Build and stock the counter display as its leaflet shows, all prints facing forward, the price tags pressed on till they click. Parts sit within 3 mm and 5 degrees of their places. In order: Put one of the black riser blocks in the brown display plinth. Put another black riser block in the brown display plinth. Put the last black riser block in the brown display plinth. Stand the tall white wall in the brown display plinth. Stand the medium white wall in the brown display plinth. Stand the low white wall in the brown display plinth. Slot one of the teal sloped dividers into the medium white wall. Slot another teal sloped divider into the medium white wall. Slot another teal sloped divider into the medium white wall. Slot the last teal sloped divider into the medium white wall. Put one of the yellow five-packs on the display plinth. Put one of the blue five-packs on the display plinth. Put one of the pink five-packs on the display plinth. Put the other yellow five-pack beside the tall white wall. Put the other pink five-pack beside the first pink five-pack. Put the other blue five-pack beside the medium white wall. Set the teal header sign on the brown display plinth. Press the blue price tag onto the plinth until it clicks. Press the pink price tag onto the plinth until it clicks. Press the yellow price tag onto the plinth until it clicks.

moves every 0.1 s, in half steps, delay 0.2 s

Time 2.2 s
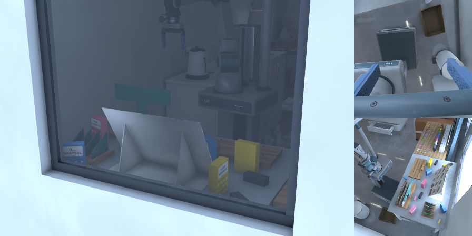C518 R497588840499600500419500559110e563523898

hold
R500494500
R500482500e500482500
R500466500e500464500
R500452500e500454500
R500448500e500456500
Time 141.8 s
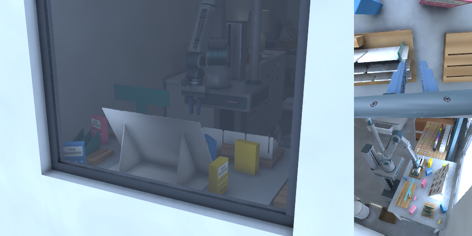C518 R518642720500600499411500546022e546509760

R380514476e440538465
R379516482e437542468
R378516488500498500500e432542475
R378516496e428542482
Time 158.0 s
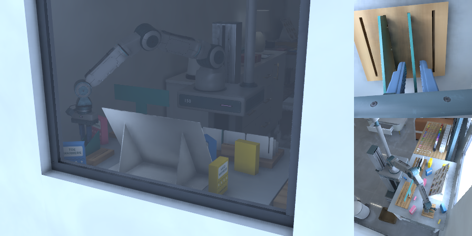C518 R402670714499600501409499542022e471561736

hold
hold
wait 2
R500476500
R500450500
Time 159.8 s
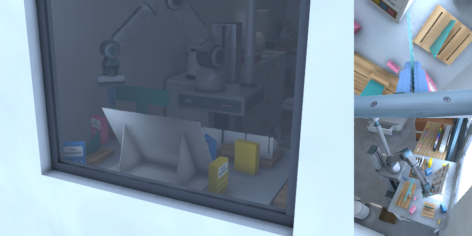C518 R436628711498600500404499471003e499519747

R629506489500428500500
R629506489500426500500e554470516
R629506489500426498500
R627506489500428498500
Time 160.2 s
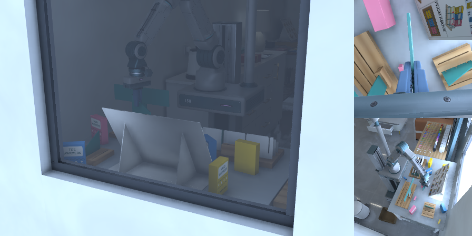C518 R463630709499600500432499427003e510510752

R627506489500428500500
R629506489500428500500
R629506489500428498500
R627506489500430498500
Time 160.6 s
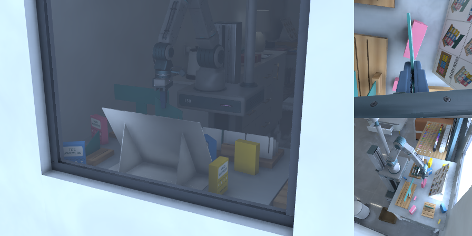C518 R491631706499600500480499402003e521505755

R627506489498432500500
R629506489498434500500
R629506489500436498500
R627506489500440498500
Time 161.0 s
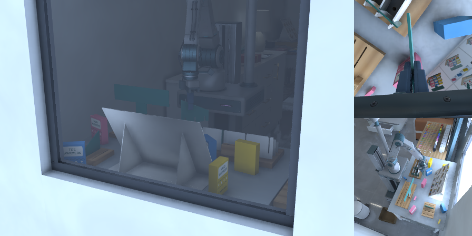C518 R519633703499600499532499405003e529503756

R627508491500444500500
R627510491500448500500e543510472
R625512490500452500500e546514467
R619514491500458498500e545516465
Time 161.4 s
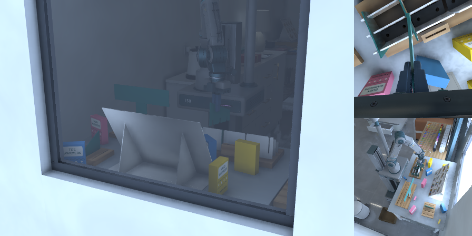C518 R546634701499600499570500429003e536504752

R598520493500472498500e539518463
R573522495500488500500e533520468
R540514496498496500500
hold
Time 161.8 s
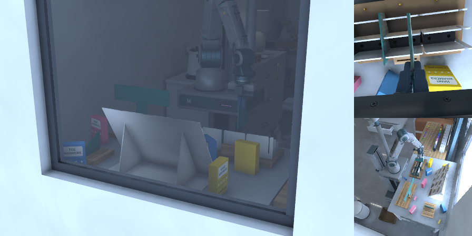C518 R569637699499600499587500451003e546508745

R500500502
hold
R500502500
R498510500502502500500
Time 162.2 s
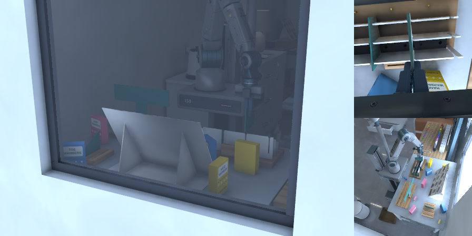C518 R576639699500600498589500454003e548509742

R498520502
R498528500
R500530500
R500538500
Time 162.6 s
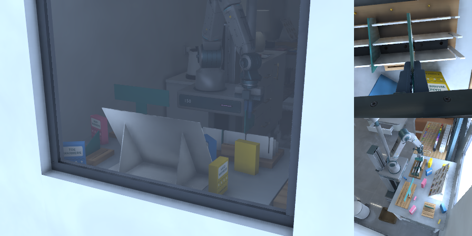C518 R576642699499600499588500453003e549510740

R498548502
R500552502
R500550500
R500542500
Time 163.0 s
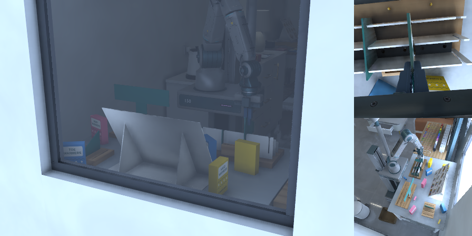C518 R576650699499600499588500453003e551515734

R498536500
R500530500
R500526502
R500524500
